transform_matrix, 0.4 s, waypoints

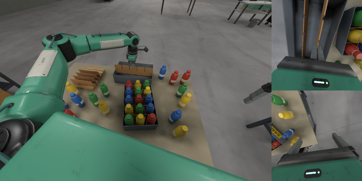R 432 -384 297, 0 0 -100, 0 -100 0, 110. L 681 224 140, 0 -1 -100, -99 -14 0, 2. Base. Head 18 51. Camera 127 23 588, 59 19 -78, 31 -95 0
right matrix: 1.000 0.000 -0.002 0.432 0.000 -1.000 0.002 -0.384 -0.002 -0.002 -1.000 0.297; gripper: 0.110
left matrix: 0.143 -0.990 0.001 0.681 -0.990 -0.143 -0.009 0.224 0.009 0.000 -1.000 0.140; gripper: 0.002
base: 0.000 0.000 0.000
head: 0.316 0.898

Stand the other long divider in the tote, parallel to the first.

right matrix: 1.000 0.000 -0.001 0.432 0.000 -1.000 0.001 -0.384 -0.001 -0.001 -1.000 0.297
left matrix: 0.143 -0.990 0.002 0.681 -0.990 -0.143 -0.008 0.224 0.008 -0.001 -1.000 0.099; gripper: 0.000
head: 0.313 0.898
